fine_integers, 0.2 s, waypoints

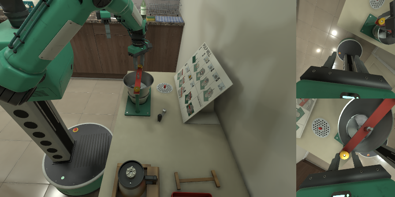R 505 70 182, 0 0 -100, -77 -64 0, 39. L 347 204 312, -1 -1 -100, 11 -99 1, 60. Base. Camera 450 -674 624, 11 72 -68, 99 -13 2
50540,6988,18206,-28420,13376,-82,3881,34684,20408,31226,31280,1733,-90,6002,0,0,0

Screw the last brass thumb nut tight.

50691,6914,18005,-30890,6118,-25,3881,34906,20273,31171,31304,1733,-115,6002,-8,3,1
